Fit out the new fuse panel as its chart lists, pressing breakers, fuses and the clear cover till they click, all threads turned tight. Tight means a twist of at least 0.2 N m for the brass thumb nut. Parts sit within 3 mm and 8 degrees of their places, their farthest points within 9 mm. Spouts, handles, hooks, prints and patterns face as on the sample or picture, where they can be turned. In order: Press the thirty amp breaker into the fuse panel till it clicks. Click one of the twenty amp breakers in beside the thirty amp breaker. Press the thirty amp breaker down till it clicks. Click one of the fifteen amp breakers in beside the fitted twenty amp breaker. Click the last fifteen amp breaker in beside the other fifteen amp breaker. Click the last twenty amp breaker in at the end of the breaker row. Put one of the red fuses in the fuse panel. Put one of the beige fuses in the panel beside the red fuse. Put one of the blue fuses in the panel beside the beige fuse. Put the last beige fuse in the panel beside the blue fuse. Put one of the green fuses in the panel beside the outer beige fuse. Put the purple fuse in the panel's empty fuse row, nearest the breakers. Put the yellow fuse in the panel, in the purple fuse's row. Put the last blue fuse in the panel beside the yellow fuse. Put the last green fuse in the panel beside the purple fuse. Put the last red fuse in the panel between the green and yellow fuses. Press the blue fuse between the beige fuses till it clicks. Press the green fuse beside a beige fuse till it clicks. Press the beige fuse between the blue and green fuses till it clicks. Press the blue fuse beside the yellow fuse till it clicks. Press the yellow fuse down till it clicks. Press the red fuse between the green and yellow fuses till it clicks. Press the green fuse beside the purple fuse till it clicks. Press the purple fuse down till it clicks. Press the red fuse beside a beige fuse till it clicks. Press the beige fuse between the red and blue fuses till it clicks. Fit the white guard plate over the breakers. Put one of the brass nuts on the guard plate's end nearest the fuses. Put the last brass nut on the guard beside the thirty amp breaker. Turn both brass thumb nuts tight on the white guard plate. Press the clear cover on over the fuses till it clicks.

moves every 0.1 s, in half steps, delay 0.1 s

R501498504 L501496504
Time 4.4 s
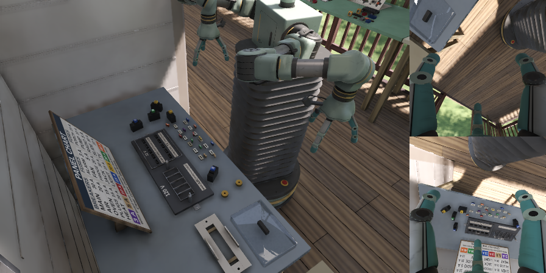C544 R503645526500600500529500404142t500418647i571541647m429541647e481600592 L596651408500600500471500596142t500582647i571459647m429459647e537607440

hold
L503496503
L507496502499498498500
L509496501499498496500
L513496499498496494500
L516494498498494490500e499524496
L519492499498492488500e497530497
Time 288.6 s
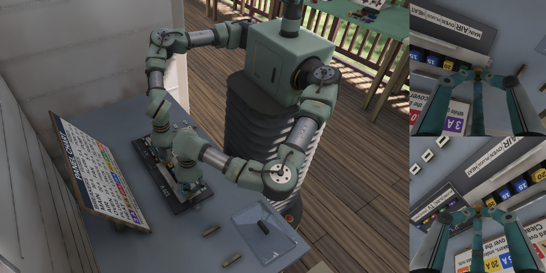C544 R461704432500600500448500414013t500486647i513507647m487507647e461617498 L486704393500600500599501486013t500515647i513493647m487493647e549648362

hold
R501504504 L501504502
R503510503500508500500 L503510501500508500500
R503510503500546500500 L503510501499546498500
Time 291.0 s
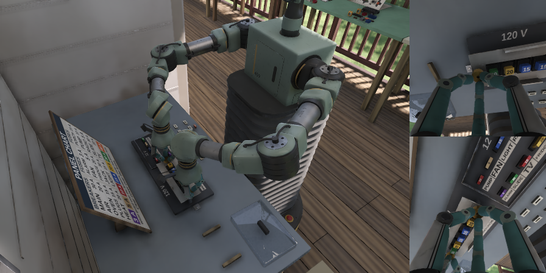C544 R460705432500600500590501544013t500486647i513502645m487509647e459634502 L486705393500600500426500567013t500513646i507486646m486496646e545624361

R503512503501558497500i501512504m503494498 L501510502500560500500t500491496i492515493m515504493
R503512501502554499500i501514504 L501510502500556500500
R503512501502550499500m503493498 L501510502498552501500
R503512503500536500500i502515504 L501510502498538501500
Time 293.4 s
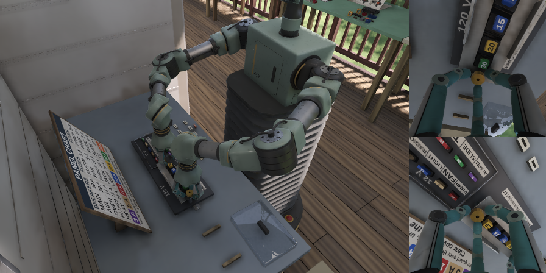C544 R461707433501600500577500436031t500476647i520512647m480512647e461644503 L486707393500600500517500599031t500524647i520488647m479488647e543620362

hold
Rt500504500i496497500m504498500 Lt500495500i496502500m504502500
Rt500505500 Li495503500m505503500
Rt500505500i496497500m504498500 Lt500494500i495503500m505503500
Rt500501500i499499500m501499500 Lt500497499i496502498m504502498
Rt500509496i488493494m512493494 Lt500486493i483510490m517510490
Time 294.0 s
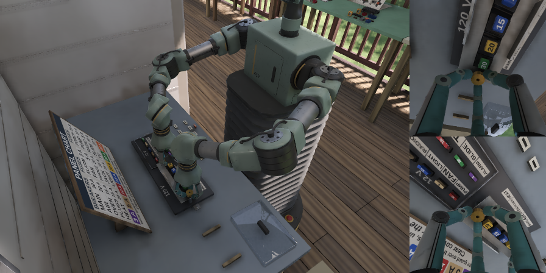C544 R461707433501600500577500436024t500480647i517510647m482510647e461644503 L486707393500600500517500599023t500520647i517490647m483490647e543620362

Rt500517491i479488486m522487486 Lt500476486i472516479m528516479
Rt500520488i475485482m526485482 Lt500475485i471517478m529517478
Rt500519489i476486483m525486483 Lt500474484i469518476m531518476
Rt500519489i476486483m526486483 Lt500472483i467519473m533519474
Lt500472482i466520472m533520473
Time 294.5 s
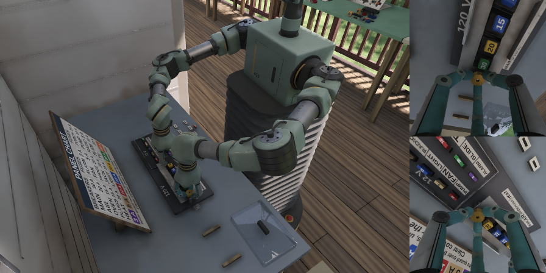C544 R461708433501600500577500436020t500482645i515509645m484509646e461644503 L486708393500600500517500599019t500518646i515491646m485491645e543621362

Ri475486483 L503496501500502500500
R503496501500504500500 L503496501500506500500
R503496501500510500500 L503496501500510500500
R503496501500514500500 L503494501498514501500
R503496501500516500500 L503494501498514501500
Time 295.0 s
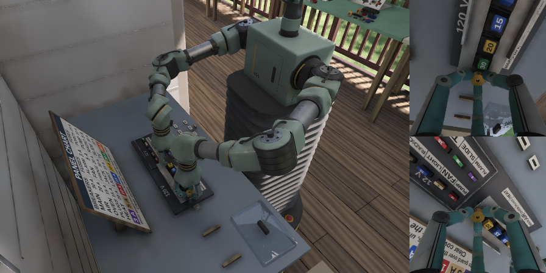C544 R461708433501600500575499434020t500482645i515509646m484510646e461644503 L486708393500600500520500598019t500518646i515491645m484491645e543621362

R503496501501516502500 L503496501500516500500
R503496503501516502500 L503496501500516500500
R503496503500516500500t500521489i473486481m526483481 L503496501500516500500i468521472m535518472
R501496504500516500500t500523487i469485478m529480478 L503494501500516500500
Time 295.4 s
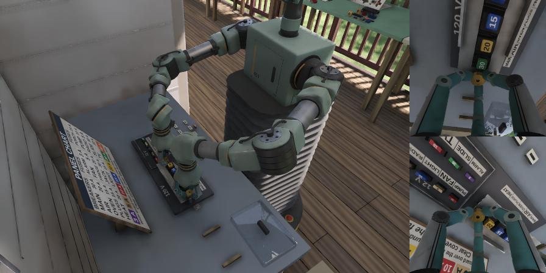C544 R461708432500600500568500427020t500482645i516508645m485511646e461645503 L486708393500600500529500596019t500518646i514490645m483493645e543620362

R501496504500516500500t500526484i466483474m531479474 L503494501500516500500
R503496503500516500500t500527483i464483472m532478472 L503494501500516500500
R503496503500516500500m532477472 L503494501498518501500i470523473m536516472
R503496503500516500500i464484472 L503494501498518501500
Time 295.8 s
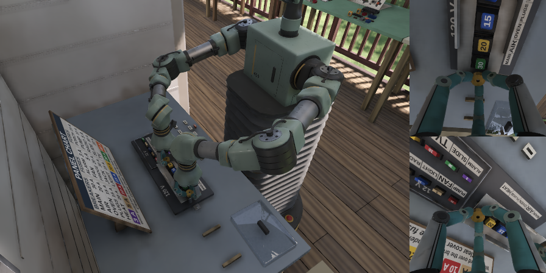C544 R461708432500600500562500422019t500483645i517507645m486511645e461645503 L485708393500600501536499593019t500518646i513489645m483494645e543620362

R503496503500516500500 L504494500498518501500
R503496503500518500500i463485472m531476473 L504494500500518500500i471525473m537514472
R503496503500518500500 L504494500500518500500
R503496503500518500500 L504494500500518500500
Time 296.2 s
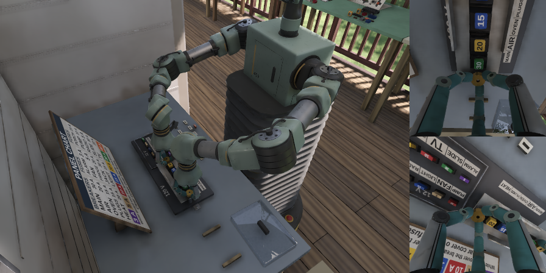C544 R461708432501600500555500417019t500483645i517507645m486511645e461646503 L485708393500600500545500590019t500518646i512489645m482494645e543619362

R503496503500516500500m530475472 L504494500498518501500i472526473m538513472
R503496503500516500500 L504494500498518501500
R503496503500518500500 L504494500498518501500i473527473m539512472
R503496503500518500500i462486471 L504494500500518500500
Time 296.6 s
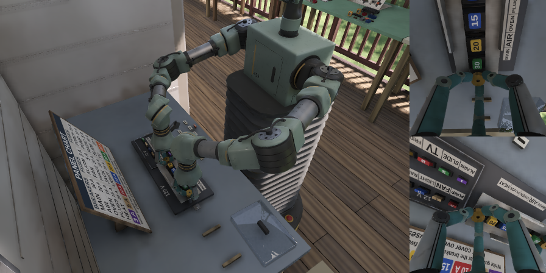C544 R461708432501600500548500412019t500483645i517507645m486511645e461646503 L485708393500600500552500585019t500518646i512489645m482494645e543619363

R503496503501518502500 L504494500500518500500
R503496503501516502500i462487471m529474472 L504496500500518500500
R503496503500516500500 L504496500500518500500t499472482i473528473m539511472
R503496503500518500500 L504494500500518500500
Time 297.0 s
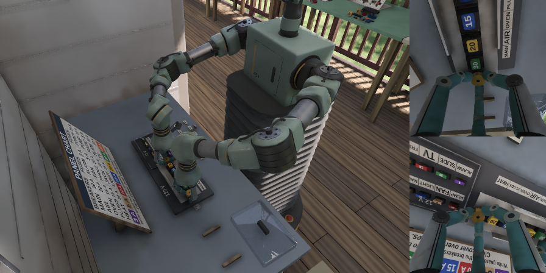C544 R461708433500600500540500408019t500483645i516507645m486511645e462647503 L485708393500600500559500581019t500518646i512489645m482494646e543619363

R503496503500518500500 L504494499498518501500
R503496503500518500500 L504494499498518501500t499472482i474529473m540510472
hold
Rt501527483i462488471m529473472 L504496500500510500500
